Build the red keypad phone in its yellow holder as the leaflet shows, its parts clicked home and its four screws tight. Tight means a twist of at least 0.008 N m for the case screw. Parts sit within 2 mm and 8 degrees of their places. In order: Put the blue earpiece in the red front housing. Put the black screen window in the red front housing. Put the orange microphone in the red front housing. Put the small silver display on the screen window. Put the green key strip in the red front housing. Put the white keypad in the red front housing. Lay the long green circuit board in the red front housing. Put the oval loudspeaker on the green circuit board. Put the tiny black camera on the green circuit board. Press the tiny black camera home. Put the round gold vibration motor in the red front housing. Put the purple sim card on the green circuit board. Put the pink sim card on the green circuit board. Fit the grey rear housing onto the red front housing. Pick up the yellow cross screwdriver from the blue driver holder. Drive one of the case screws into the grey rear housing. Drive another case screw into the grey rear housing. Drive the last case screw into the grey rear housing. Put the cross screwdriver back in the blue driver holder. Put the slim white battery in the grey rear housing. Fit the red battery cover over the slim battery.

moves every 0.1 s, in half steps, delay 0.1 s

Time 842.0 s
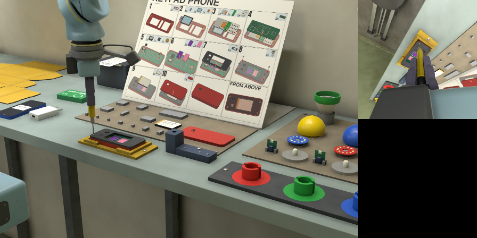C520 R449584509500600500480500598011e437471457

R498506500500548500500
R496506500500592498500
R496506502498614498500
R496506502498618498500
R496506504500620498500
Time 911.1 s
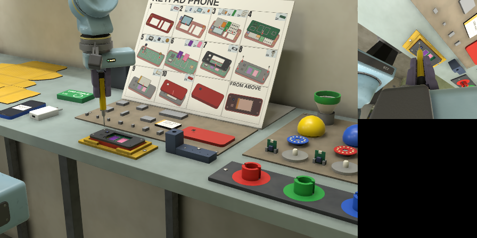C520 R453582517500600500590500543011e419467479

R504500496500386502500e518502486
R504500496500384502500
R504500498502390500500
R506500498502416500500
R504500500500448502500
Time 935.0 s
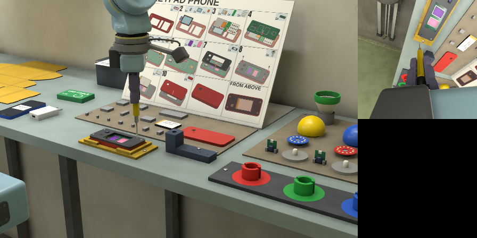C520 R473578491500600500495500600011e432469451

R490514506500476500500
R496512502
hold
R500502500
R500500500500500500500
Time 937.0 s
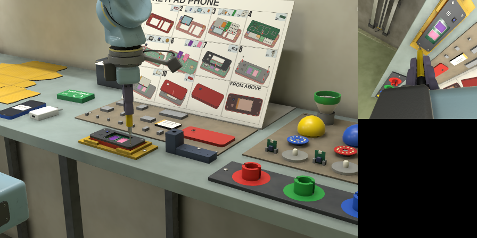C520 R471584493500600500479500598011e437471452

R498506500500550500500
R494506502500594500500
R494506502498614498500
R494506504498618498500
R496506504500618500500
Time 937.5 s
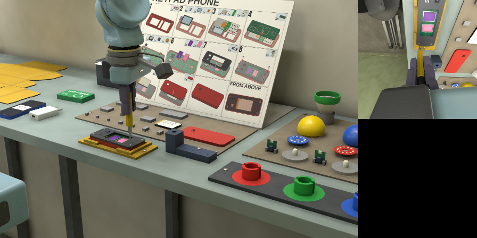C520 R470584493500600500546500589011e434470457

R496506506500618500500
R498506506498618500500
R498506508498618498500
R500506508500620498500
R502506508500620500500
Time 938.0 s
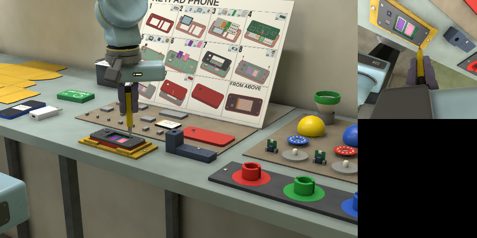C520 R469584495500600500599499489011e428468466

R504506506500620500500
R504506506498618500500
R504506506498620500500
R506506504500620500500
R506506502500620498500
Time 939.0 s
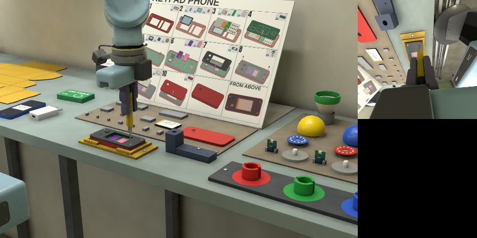C520 R472584496500600500431500427011e422470482

R504506496500620500500
R502506496500618500500
R500506496498618498500e489508530
R500504496498610498500
R500496496502570498500
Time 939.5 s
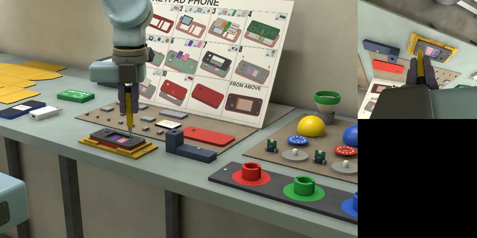C520 R472584494500600499404500527011e418472490

R500488498502518500500
R500488502500458500500
R502496506500410500500
R502500506500392500500
R500500504502388502500
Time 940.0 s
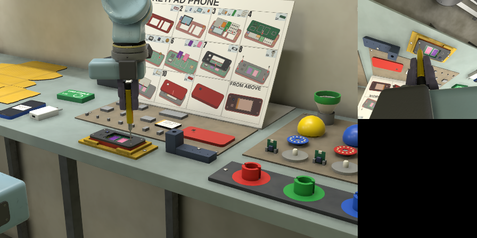C520 R472582495500600500400500492011e418470487

R496500506502388502500
R496500506500386500500
R496500504500388500500
R496500504500386500500
R494500502502388502500
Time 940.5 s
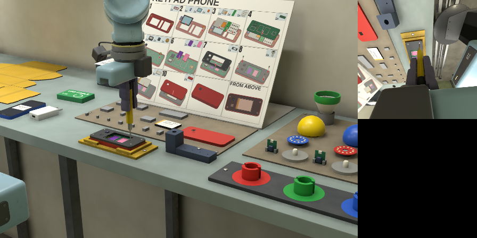C520 R472582496500600500457500410011e422469479

R492500502500386502500
R494500498500388500500
R494500498502386500500
R494500496502388500500
R496500496500390500500
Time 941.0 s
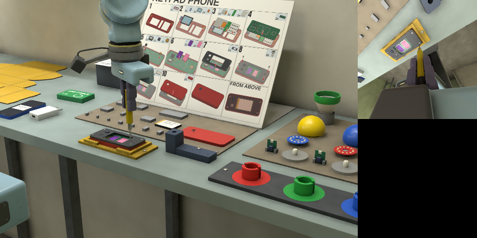C520 R470582496500600500559500420011e424468472

R496500496500388500500
R498500494502388502500
R498500494502388502500
R500500494502388500500
R500500494500386500500
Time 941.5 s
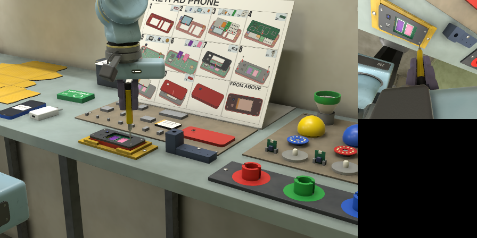C520 R469582495500600500597500523011e428468464

R502500494500386502500
R504500494502388502500
R506500494502386500500
R504500496502386500500
R504500500500392502500
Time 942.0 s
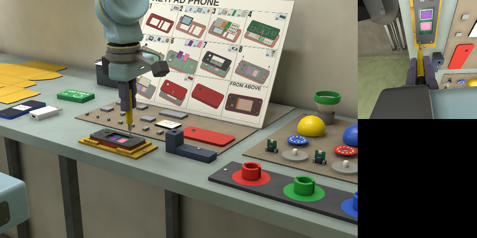C520 R470582493500600500536500593011e431468458

R506500500500416502500
R504500500500448500500
R502500500500472500500
R500500500500488500500
hold
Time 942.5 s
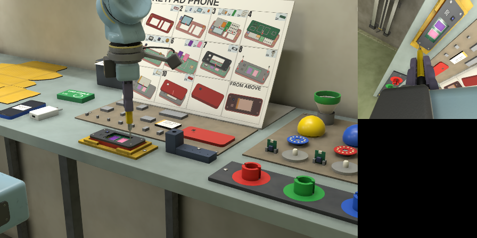C520 R471582493500600500480500598011e434470454

hold
R500504500
R500510500
R500512502
R500510502
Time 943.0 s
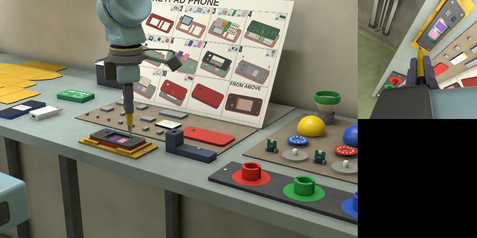C520 R471584493500600500480500598011e436470454

R500506500
R500506500500508500500
R498506500500548500500
R494506502500592500500
R494506502500614500500
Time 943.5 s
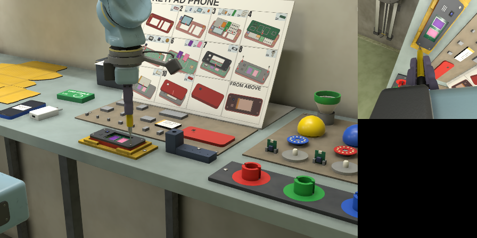C520 R470584493500600500514500599011e434470457

R494506504500618498500
R494506506498618498500
R496506506498620500500
R498506506500618500500
R498506506500618500500
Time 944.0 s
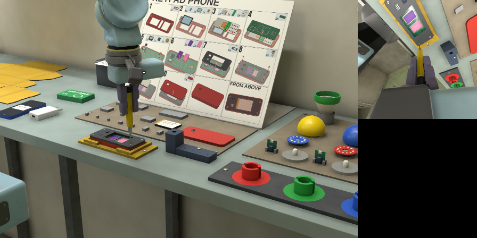C520 R469584494500600500591500542011e430468463

R500506508498620500500
R500506508498618500500
R502506508500618500500
R504506506500620500500
R506508506500620500500
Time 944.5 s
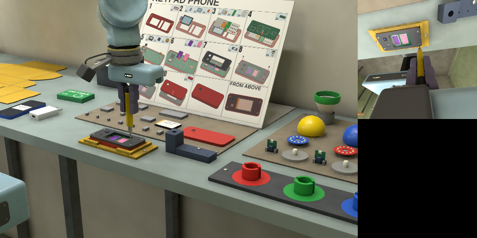C520 R470584496500600500571500429011e426468473

R506508504500618500500
R506506504500620500500
R506506502500622500500
R506506500500618500500
R506506498500620500500
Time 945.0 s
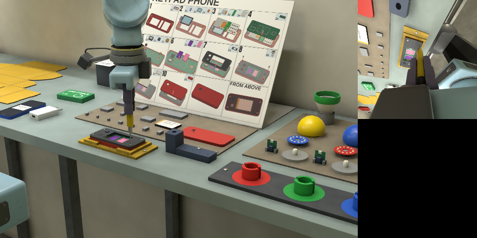C520 R471584496500600500479500402011e423469479

R506506498500618500500
R504506498498620500500
R502506496498618500500
R502506496500620498500
R500506494500618498500
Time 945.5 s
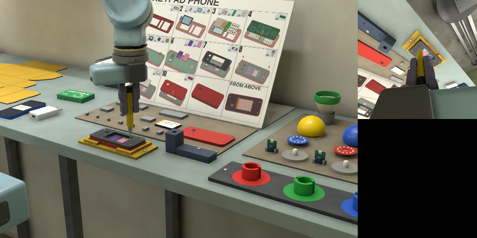C520 R472584495500600499401500484011e419471490

R500504496500614498500
R500496498500572500500
R500490500502518500500
R502490500502458500500
R500494504500410500500
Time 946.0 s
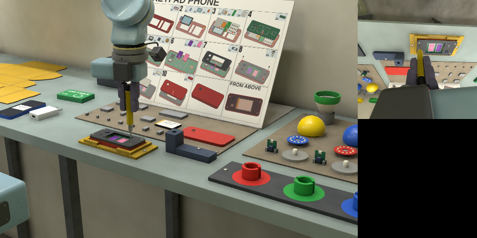C520 R472583494500600500403500524011e416472493

R502498506500388500500
R500500506502386500500
R498500506502388500500
R496500506500388500500
R494500504500386500500
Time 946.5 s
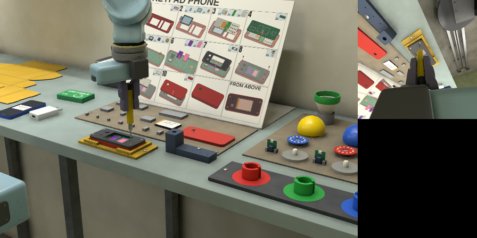C520 R472582496500600500424500435011e419470485

R494500502500388502500
R494500502500386502500
R496500502500388500500
R494500500502388500500
R494500498502386500500
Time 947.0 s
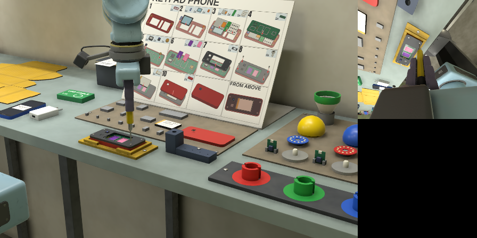C520 R471582496500600500520500402011e422468478

R494500496500388500500
R494500496500388500500
R496500496502386502500
R498500494502386502500
R498500494500388500500
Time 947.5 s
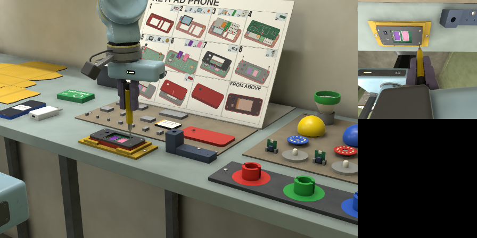C520 R469582496500600500595500470011e425468470

R498500494500386500500
R502500494502386502500
R504500494502388502500
R504500494502386500500
R504500496502388500500
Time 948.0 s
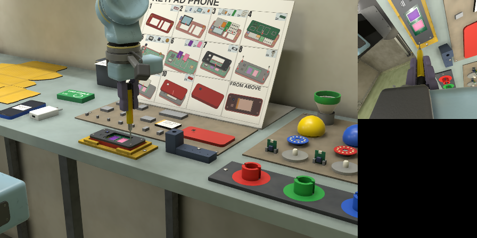C520 R469582494500600500572500570011e429468463

R506500496500386502500
R506500498500390502500
R504500500502414500500
R502500500502446500500
R500500500500472500500
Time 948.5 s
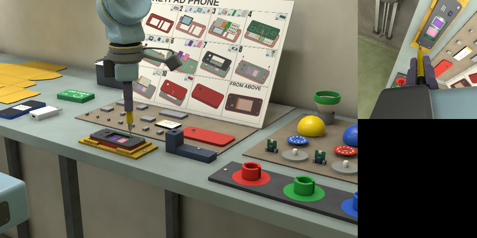C520 R471582493500600500488500599011e433469456

R502500500500488500500
R500500500
hold
hold
R500504500
R500510500
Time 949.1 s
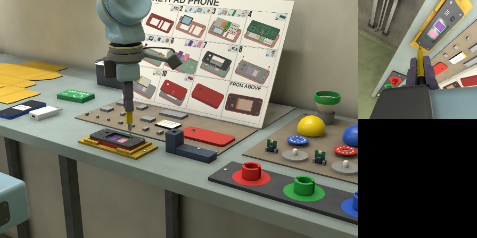C520 R471582493500600500480500598011e433469455

R500512500
R500510500
hold
R500506500500508500500
R498506500500548500500
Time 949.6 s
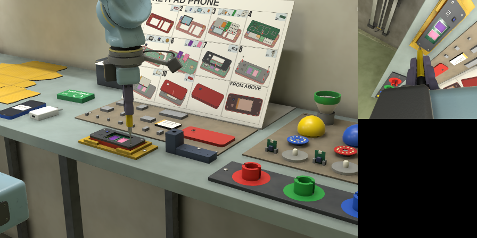C520 R471584493500600500480500598011e434470456

R494506502498592500500
R494506504498614500500
R494506504498616500500
R494506504500618500500
R496506506500620498500
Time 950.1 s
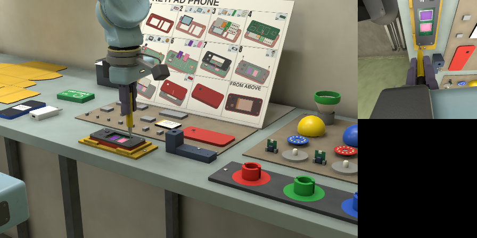C520 R470584494500600500555500583011e431469462

R496508506498620500500
R498508508498618500500
R500506508500620500500
R502508506500620500500
R502508506500618500500
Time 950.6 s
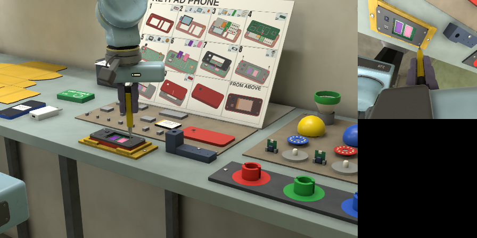C520 R469584495500600500599500488011e427468470

R504508506498618500500
R504508506498618500500
R506508504500618500500
R506508502500620500500
R506508502500620500500
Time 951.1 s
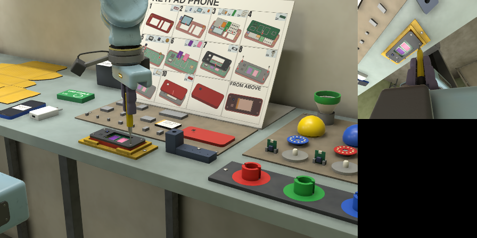C520 R470584496500600500534499406011e423469478

R506508500500620500500
R506508498500622500500
R506508498500618500500
R504506498500618500500
R502506496500618498500
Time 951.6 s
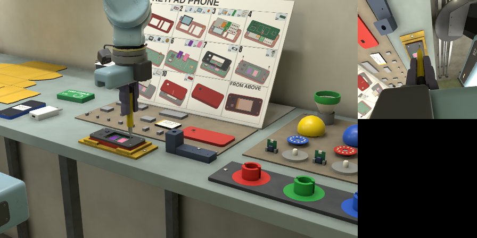C520 R472584496500600500431499428011e420471486

R502506496500620498500
R500506496500620500500
R500504496500610500500
R500498498500572498500
R500490500502518498500
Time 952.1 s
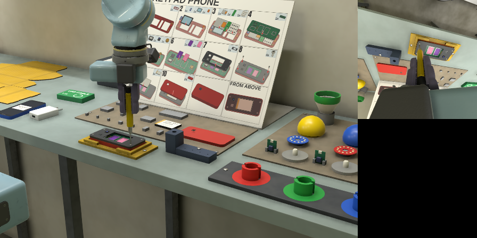C520 R472584494499600499404500527011e416474497

R502490502502458500500
R500494504500410500500
R500500506500390500500
R500500506502388502500
R498500506500388502500
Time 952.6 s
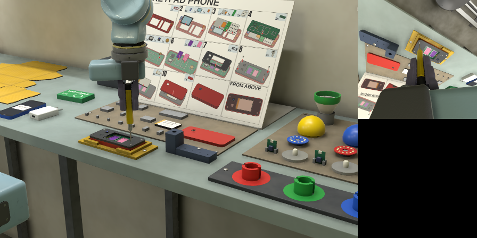C520 R472583495500600500402500482011e417471491

R498500504500386500500
R494500504500386500500
R494500502502386502500
R494500502502388502500
R494500502500388500500
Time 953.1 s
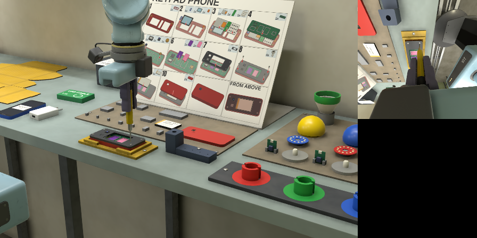C520 R471583496500600500468500405011e421469482

R494500500500386500500
R494500498502386500500
R496500496502384500500
R494500496500386500500
R496500496500386502500
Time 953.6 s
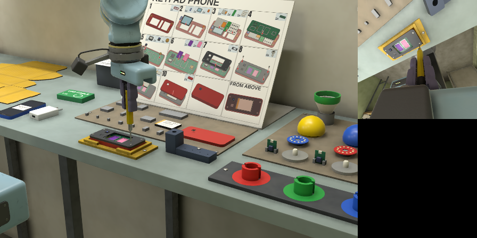C520 R470583496500600500567500426011e423468475

R498500494502386502500
R498500492502386500500
R498498494502388500500
R502498494500388500500
R504500494500388500500
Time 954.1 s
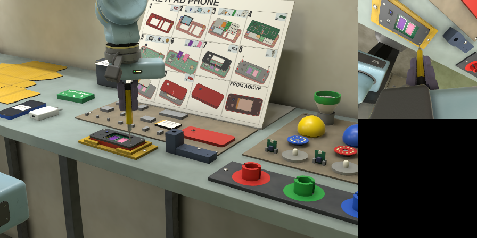C520 R469582495500600500594500534011e427467466

R502500496502388502500
R504500496502386502500
R506500496500386502500
R506502498500392500500
R504500500502416500500
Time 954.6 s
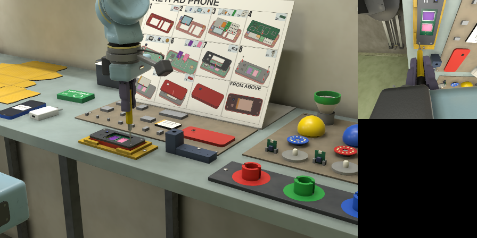C520 R470582493500600500526500596011e430468460

R502500500502446502500
R502500500500472502500
R502500500500488500500
R500500500
hold
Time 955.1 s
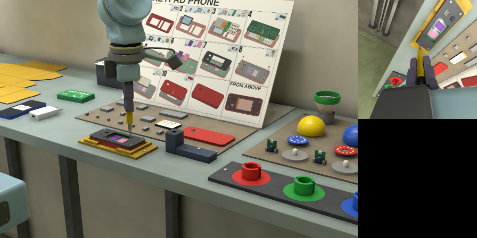C520 R471582493500600500480500598011e433469457

hold
R500504500
R500510500
R500512500
R500510500
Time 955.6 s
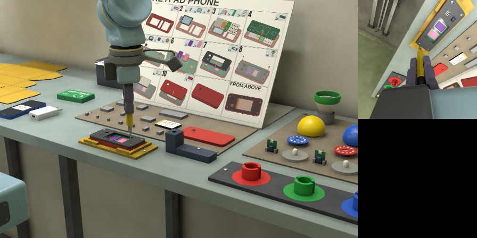C520 R471584493500600500480500598011e434470457

hold
R500506500500508500500
R498506500500548500500
R494506500498592500500
R494506502498614500500
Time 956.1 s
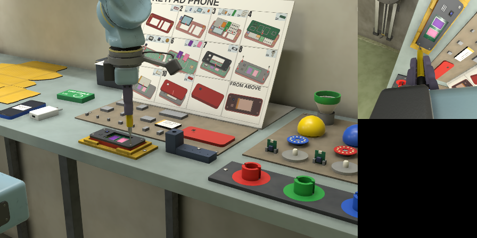C520 R470584493500600500503500600011e433469458

R494506504498620500500
R494506504498618500500
R496506506498618498500
R496508506498618498500
R498506506500620500500
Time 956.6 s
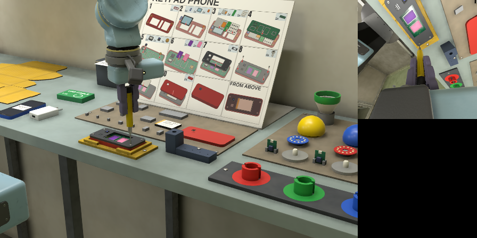C520 R469584494500600500590500543011e428468466

R500506506500620500500
R502508508498622500500
R502508508498618500500
R504508506500618500500
R506508504500620500500
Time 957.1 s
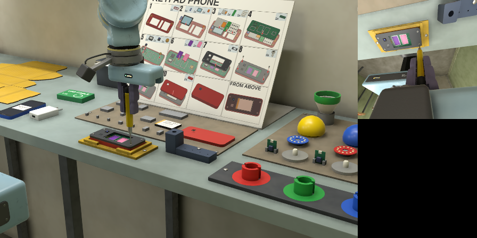C520 R469584496500600500578499437011e425468474

R506508504500618500500
R506508504500618500500
R506508502500620500500
R506508500500618500500
R506506500500620500500
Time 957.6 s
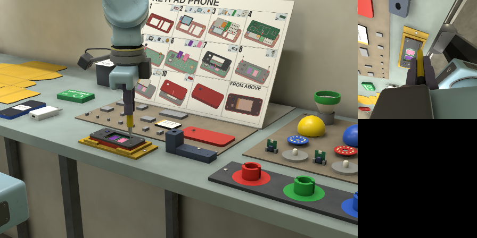C520 R471584496500600500479499402011e422470482

R506506498500618500500
R504506498500620498500
R502506496500618498500
R502506496500620498500
R502506496500622500500
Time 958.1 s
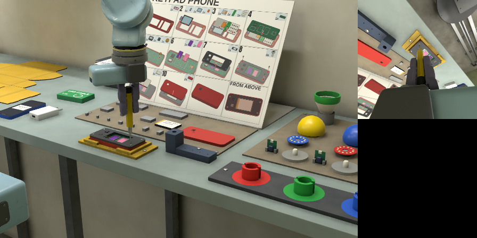C520 R472584495500600499403500475011e418472492

R500504496500610500500
R500496498502568498500
R500490500502518498500
R502490502502458500500
R502496504500412500500
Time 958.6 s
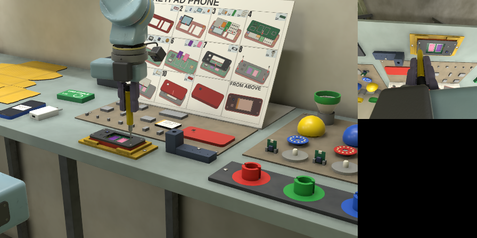C520 R472583494500600500405500531011e414474499

R502498506500392500500
R498500506500386500500
R498500506502386502500
R496500506502388502500
R496500504500386500500
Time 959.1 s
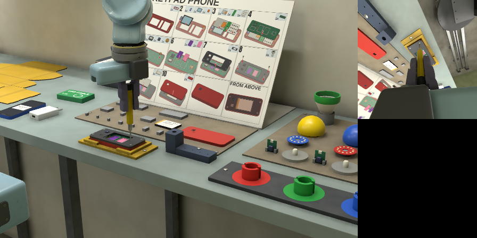C520 R472583496500600500431500428011e419470487

R494500502500384500500
R494500502500386500500
R494500502500388500500
R494500500502388500500
R494500498502390502500
